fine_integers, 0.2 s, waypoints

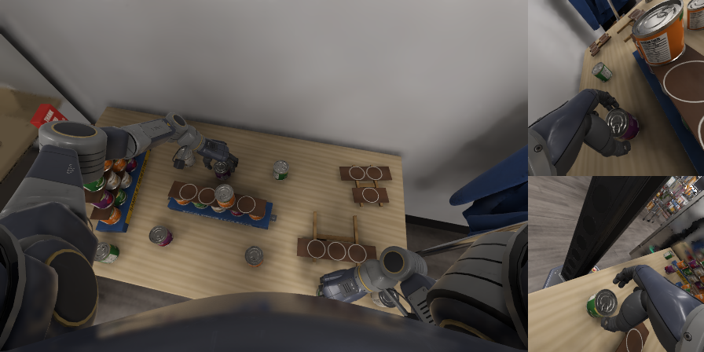R 94 -188 89, 0 0 -100, -38 93 0, 69, tips 15 5 125, 24 88 125, 6 88 125, -10 40 66, -21 39 59. L 517 157 52, 0 0 -100, 3 100 0, 68, tips 15 -5 124, 24 -88 125, 6 -88 125, -10 -40 66, -21 -39 59. Base. Head 0 63. Camera 96 0 813, 45 0 -89, 0 -100 0
9436,-18755,8854,6018,-30828,-26,6861,1515,462,12452,2370,8825,12548,644,8820,12545,-1006,4013,6580,-2146,3932,5909,51693,15683,5153,-453,-31388,-34,6814,1474,-497,12399,2375,-8804,12534,597,-8818,12532,-974,-4030,6593,-2130,-3877,5919,0,0,0,-16,11002

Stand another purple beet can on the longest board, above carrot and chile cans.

9431,-18735,8857,6017,-30830,-15,6861,1524,391,12452,2361,8912,12553,640,8832,12545,-1008,4017,6597,-2077,3944,5860,51698,15643,4898,-457,-31408,-39,6850,1471,-430,12417,2371,-8840,12528,592,-8870,12531,-988,-4010,6609,-2103,-3885,5890,-1,-2,-1,-19,11000
